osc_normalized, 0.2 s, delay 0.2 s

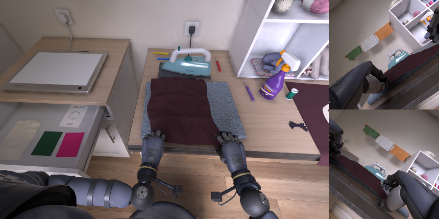R 440 -108 772, 69 32 -65, 59 27 76, 29, tips 15 25 124, 21 69 125, 4 69 125, -12 70 121, -28 71 109. L 403 106 772, 77 6 -64, -64 -5 -77, 0, tips 14 -44 125, 22 -53 126, 4 -52 126, -13 -47 121, -27 -49 109. Base. Head 15 52. Camera 122 19 1334, 59 16 -79, 26 -97 0

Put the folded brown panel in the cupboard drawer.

[0.036, 0.005, 0.003, 0.000, 0.000, 0.000, 0.38, 0.000, 0.000, 0.000, 0.000, 0.000, 0.000, 0.000, 0.000, 0.000, 0.000, 0.000, 0.000, 0.000, 0.000, 0.000, 0.000, 0.000, 0.000, 0.000, 0.000, 0.000, 1.00, 0.000, 0.000, 0.000, 0.000, 0.000, 0.000, 0.000, 0.000, 0.000, 0.000, 0.000, 0.000, 0.000, 0.000, 0.000, 0.000, 0.000, 0.000, 0.000, 0.000]
